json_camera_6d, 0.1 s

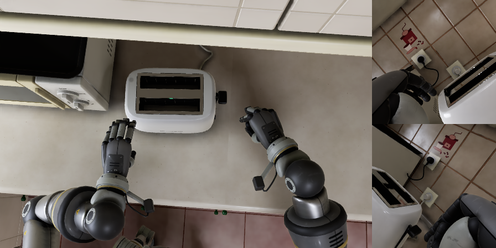R 135 -8 811, -30 -17 94, -32 -91 -27, 0, tips 18 37 67, 14 40 105, 5 37 62, -8 34 56, -18 33 50. L -124 35 799, 11 -36 93, 0 93 36, 63, tips 12 -1 105, 18 -78 105, 3 -77 105, -10 -78 102, -23 -79 90. Camera 1001, 0 -17 -98
{"right": {"position": [0.135, -0.008, 0.811], "rotation": [-0.896, 0.386, -0.220, -0.324, -0.906, -0.272], "gripper": 0.000, "thumb": [0.018, 0.037, 0.067], "index": [0.014, 0.040, 0.105], "middle": [0.005, 0.037, 0.062], "ring": [-0.008, 0.034, 0.056], "little": [-0.018, 0.033, 0.050]}, "left": {"position": [-0.124, 0.035, 0.799], "rotation": [0.994, 0.038, -0.098, -0.001, 0.934, 0.357], "gripper": 0.063, "thumb": [0.012, -0.001, 0.105], "index": [0.018, -0.078, 0.105], "middle": [0.003, -0.077, 0.105], "ring": [-0.010, -0.078, 0.102], "little": [-0.023, -0.079, 0.090]}}

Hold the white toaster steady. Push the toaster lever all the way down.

{"right": {"position": [0.134, -0.010, 0.812], "rotation": [-0.896, 0.385, -0.221, -0.322, -0.907, -0.273], "gripper": 0.000, "thumb": [0.018, 0.037, 0.068], "index": [0.014, 0.040, 0.105], "middle": [0.005, 0.037, 0.062], "ring": [-0.008, 0.033, 0.057], "little": [-0.019, 0.032, 0.051]}, "left": {"position": [-0.123, 0.031, 0.800], "rotation": [0.994, 0.038, -0.099, 0.000, 0.934, 0.357], "gripper": 0.063, "thumb": [0.013, -0.001, 0.104], "index": [0.018, -0.077, 0.105], "middle": [0.003, -0.077, 0.105], "ring": [-0.010, -0.078, 0.102], "little": [-0.024, -0.080, 0.090]}}
